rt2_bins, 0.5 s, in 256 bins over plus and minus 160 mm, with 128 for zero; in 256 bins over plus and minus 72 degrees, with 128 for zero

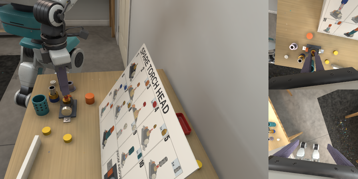R 439 -30 279, 0 0 -100, 0 -100 0, 128. L 438 458 96, 0 0 -100, 67 74 0, 14. Base. Camera 880 829 547, -75 -21 -63, -32 95 6

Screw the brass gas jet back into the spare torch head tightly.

0 128 128 128 128 128 128 0 128 128 117 128 128 128 255 128 128 128
